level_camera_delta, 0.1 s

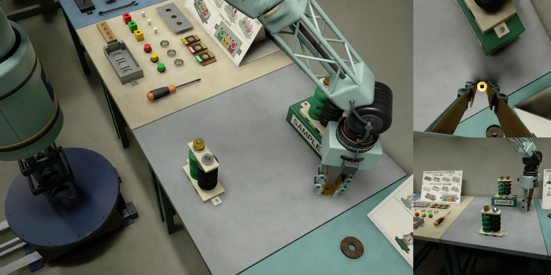R 344 944 522, 0 100 0, 99 0 -16, 29. Camera 970, 0 81 59, 100 0 0

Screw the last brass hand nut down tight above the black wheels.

R500496500500500500491
